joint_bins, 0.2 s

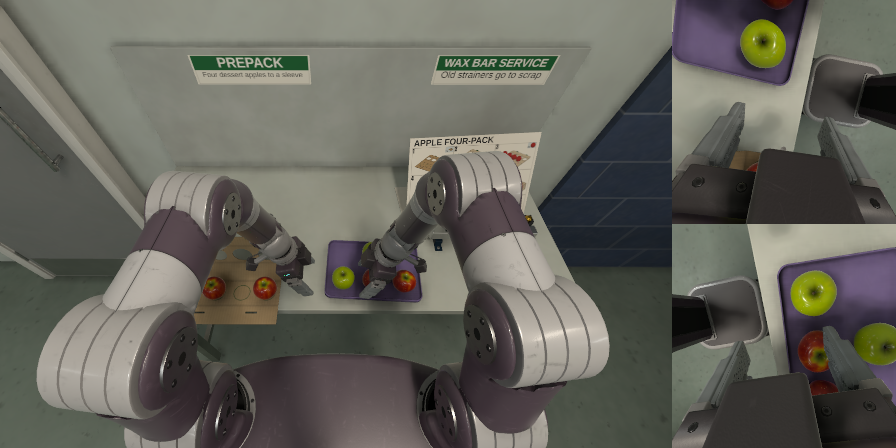R joints -7 18 52 92 52 25 -132, 383 -78 130, -1 33 -94, 100 -1 -1, 82. L joints -6 9 68 80 46 29 -125, 388 74 133, 1 -35 -94, -100 0 0, 82. Torso joints 815. Base. Head 0 53. Camera 16 -1 863, 60 0 -80, 0 -100 0

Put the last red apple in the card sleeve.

127 128 128 128 128 128 128 222 128 127 129 129 129 127 128 222 128 128 84 128 128 128
